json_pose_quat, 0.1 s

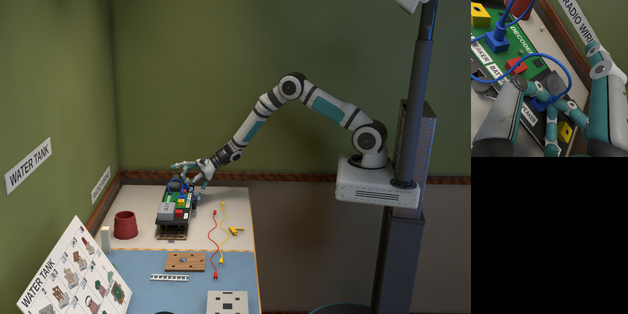R 808 -10 96, 75 44 -50, 43 -89 -13, 9, tips 0 -13 131, 90 -29 145, 8 8 131, -3 12 131, -96 -31 143. Base. Camera 165 1856 902, 21 -92 -33, -97 -23 3
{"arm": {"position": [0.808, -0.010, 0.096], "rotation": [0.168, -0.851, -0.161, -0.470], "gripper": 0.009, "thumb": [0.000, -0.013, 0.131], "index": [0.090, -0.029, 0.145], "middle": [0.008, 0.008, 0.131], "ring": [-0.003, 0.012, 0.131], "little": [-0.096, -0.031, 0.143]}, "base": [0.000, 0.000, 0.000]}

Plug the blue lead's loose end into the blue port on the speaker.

{"arm": {"position": [0.808, -0.010, 0.090], "rotation": [0.169, -0.853, -0.160, -0.467], "gripper": 0.000, "thumb": [0.000, 0.007, 0.112], "index": [0.089, -0.029, 0.145], "middle": [-0.004, -0.005, 0.117], "ring": [0.001, -0.008, 0.115], "little": [-0.095, -0.031, 0.143]}}
